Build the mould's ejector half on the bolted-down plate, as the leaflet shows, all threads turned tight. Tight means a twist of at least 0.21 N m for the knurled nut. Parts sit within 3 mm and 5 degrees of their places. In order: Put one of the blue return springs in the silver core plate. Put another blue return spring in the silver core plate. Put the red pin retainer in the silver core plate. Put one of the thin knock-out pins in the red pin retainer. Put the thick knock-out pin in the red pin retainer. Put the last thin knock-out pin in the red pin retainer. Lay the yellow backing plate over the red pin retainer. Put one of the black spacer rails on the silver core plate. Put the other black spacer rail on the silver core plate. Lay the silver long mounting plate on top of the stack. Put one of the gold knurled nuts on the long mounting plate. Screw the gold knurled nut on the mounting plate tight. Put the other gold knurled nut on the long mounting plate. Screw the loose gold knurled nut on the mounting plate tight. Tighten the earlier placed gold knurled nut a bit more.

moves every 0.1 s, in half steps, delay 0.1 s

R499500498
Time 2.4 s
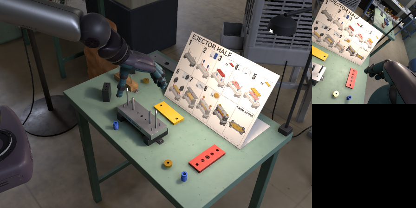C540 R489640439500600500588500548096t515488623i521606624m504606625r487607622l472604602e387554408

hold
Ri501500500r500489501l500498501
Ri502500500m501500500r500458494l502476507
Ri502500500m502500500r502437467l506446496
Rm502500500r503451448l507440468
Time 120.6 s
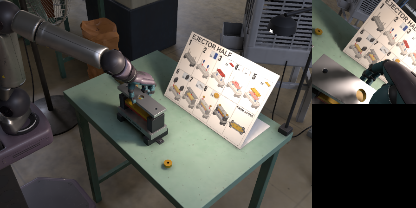C540 R488693495502600501576498564052t515512624i524578626m506579625r490542556l478542551e386613490

R496512499
R496520499
R496520499498500500500
R496510499
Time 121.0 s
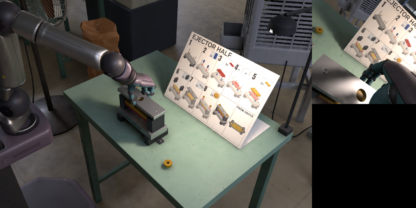C540 R487695495502600501576498564052t515512624i524579626m506579625r490542556l478542551e387613490

hold
hold
hold
R498500500t501518498i499491499m500491498
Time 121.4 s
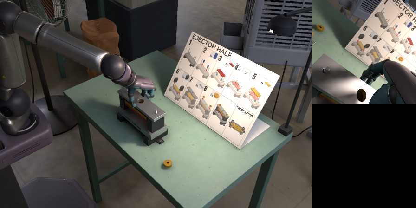C540 R487698495502600500576499565052t515512624i524579626m506579625r490542556l478542551e388613490

R498494500t500499500i500499500m500499500
R499472498t500498500i500502500m500502500
R499452496t500497500i500504500m500504500
R497456495t500492500i500510500m500510500r500499502l500499501
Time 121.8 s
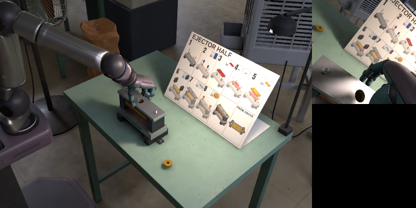C540 R488695495502600500576498564056t515509624i524580626m506580625r490542556l478542551e387613490

Rt500487500i500514500m500514500r500499504l500498504
Rt500491500l500499503
Rr500499506l501498503
Rt500501500l501498503
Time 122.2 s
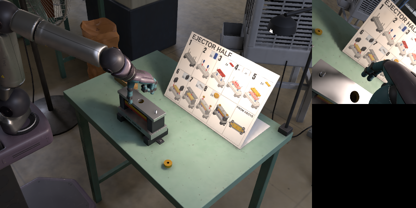C540 R487691494502600500576499565082t515498625i524594626m506594626r490541560l478540555e386613490

Rr500499505l501499503
Rr500500502
Rr500500502l501500501
R500500498l500500501
hold
Rl500501501
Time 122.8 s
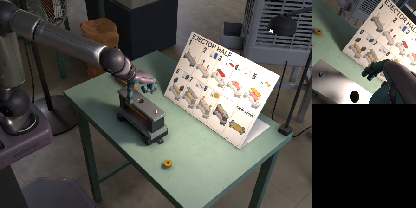C540 R487691494502600500576499565081t515499625i524595626m506595625r490540566l479538558e386613490

hold
hold
R514482468t500511500i500489500m500488500
R530470433
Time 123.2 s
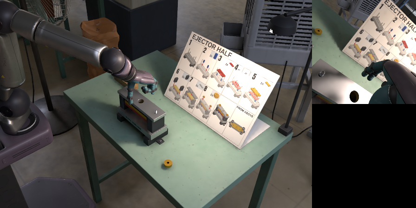C540 R488691494502600500576499565080t515499625i524594626m506594625r490540566l479539559e386613490

R547476398t500510500i500490500m500488500
R553492381502498499500t500507500m500495500
R557508372t500502500i500496500m500497500
R558516370t500502500
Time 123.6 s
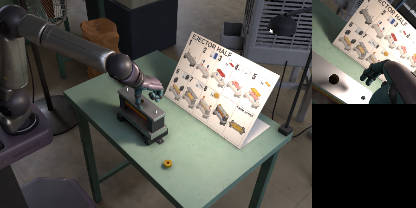C540 R495688478502600501576498565054t515512625i524582626m506581626r490540566l479539559e394615487

R557528372i500499500m500498500
R554544377t501511498i499495499m500493498r500500498l500500499
R549566388t500503499i500497499m500498499r500500499l501500500
R542588403t500499500i500501500m500502500
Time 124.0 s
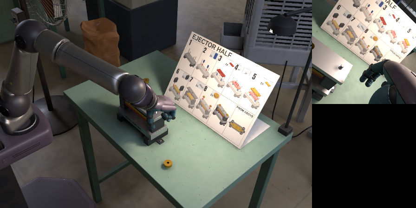C540 R505693457502600501576498565044t515518624i523578625m506576624r490540565l478539559e408622478

R532608425500500500500i500502501r500500501l500500501
R523618448
R512610468
R504588484
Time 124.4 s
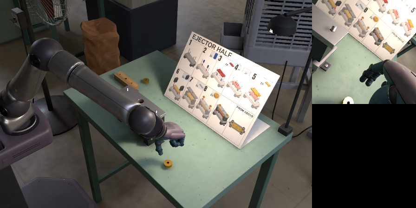C540 R511711445501600502576498565050t515515624i524579626m506579625r490540566l478539560e420632468

R499554496
hold
hold
hold
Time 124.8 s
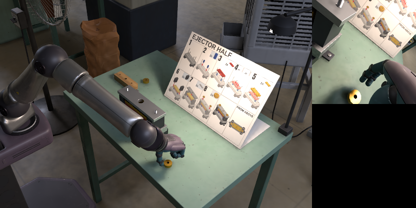C540 R512720444502600502576498565050t515515624i524579626m506579625r490540566l478539560e423636465

hold
R498514500t500506500i500494499m500495500
R496530499
R496536501i500494500m500495500
R496532501t500504500i500496500m500496500
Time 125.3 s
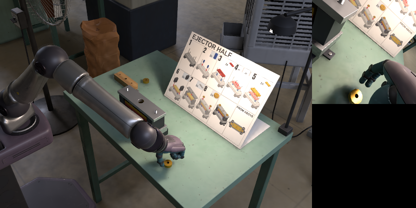C540 R512722444502600501576498565041t515519624i523574625m506575625r490540566l478539560e424636465

R498518501t500504500i500496500m500496500
Rt500504500i500495500m500496500
Rt500504500i500495500m500496500
Rt500504500i500495500m500496500
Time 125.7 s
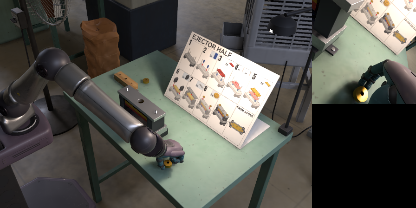C540 R512727444502600501576498565032t515523624i523569625m506570625r490540566l478539560e424638464

Rt500505500i500495500m500496500
Rt500500499i500499500m500496500
Rt500499500m500496501
Rm500495500
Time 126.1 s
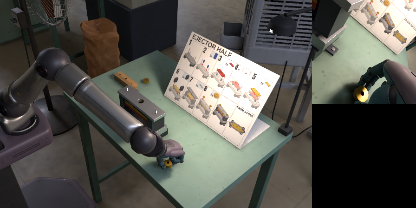C540 R512727444502600501576498565025t515526625i524565626m506566625r490540566l478539560e424638464

Rt501507499i500496499m500499499
Rt501519495i499491498m500495497r500500497l501500498
Rt502528491i498487496m500490495
R498494501t502521494i498490497m500491496r500500497l501500497
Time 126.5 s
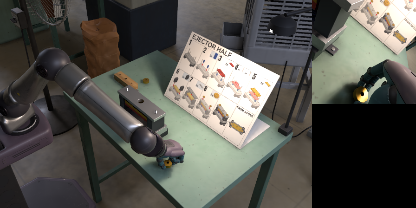C540 R512727444502600501576498565023t515526624i524564625m506564625r490540566l479539559e424638464

R498474501t502518495r500500497
R500450502r500500497l501500497
R500424502500498498500r500500497
R497408503500496500500
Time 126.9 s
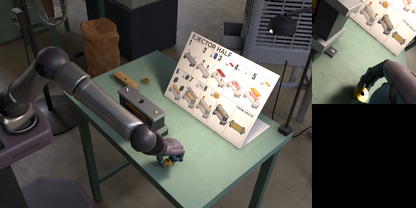C540 R512724444502600502576498565022t515527624i523564625m507564625r490540562l479539556e424637464

R494398507500492500500t502520494i499490497r500501497l500500498
R493392513500490500500t503523492i499488496m499490495l500500498
R491390522500482500500t503525491i498487495m499488495r500501498l500501498
R488390534500474500500t503527490i497486495r500501498
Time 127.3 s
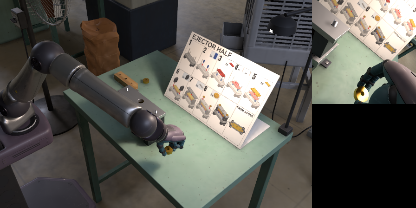C540 R511708445502600502573497568021t515528624i524563625m506564625r490540558l479539553e420633466

R483396554500458500500l500501499
R477408571500444500500t503526491r500501499l500501499
R470434590500430500500
R468462601500420500500
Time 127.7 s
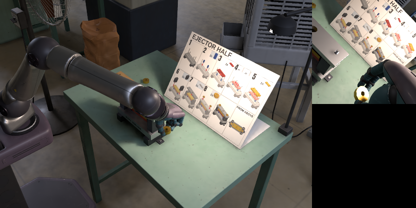C540 R509691453502600502558497582021t515528624i523563625m506564625r490541557l479541552e418631468

R466482609502414500500r499501499l500501499
R466496607501414502500
R471510588502430500500
R479524563500450500500
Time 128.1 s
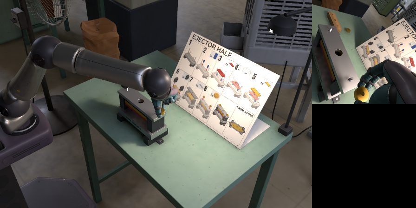C540 R504686470501600502515498599021t515528624i523563625m506564625r490542556l478542551e421632471

R488524534
R492514515500488500500
Rt502519494i499490497m500491496r500501500
Rt502518495m500492497
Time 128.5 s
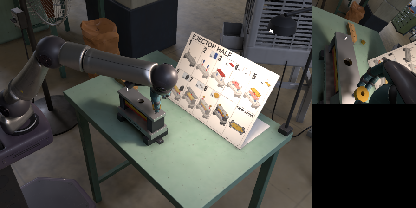C540 R501690477500600502493498600021t515528624i523563625m506564625r490542556l478542551e423633473

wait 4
R496496501
hold
hold
hold
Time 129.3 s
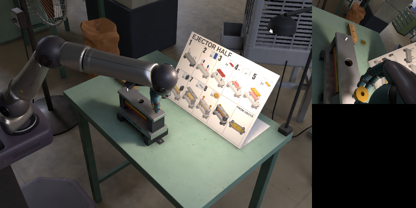C540 R501690478500600502493498600021t515527624i524563625m506564625r490543556l478542550e423633473

R498500501499500506500
R498504501498500510500
R498510501498500510500
R498514501
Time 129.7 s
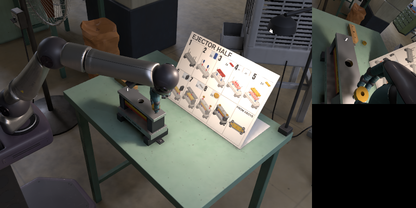C540 R501690478497600502493498600021t515527624i524563625m506564625r490543556l478542550e424633473

R496514501
R496514501
hold
R498504500500504500500
